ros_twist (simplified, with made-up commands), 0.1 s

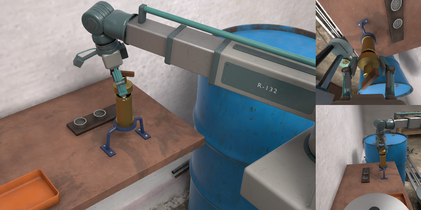R 639 224 229, -7 -20 -98, 93 -36 0, 58. Camera -279 803 929, 64 -50 -58, -61 -79 1

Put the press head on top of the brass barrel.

twist: {linear: {x: 0.001, y: 0.000, z: -0.019}, angular: {x: 0.00, y: 0.00, z: 0.00}}
gripper: {position: 0.048}
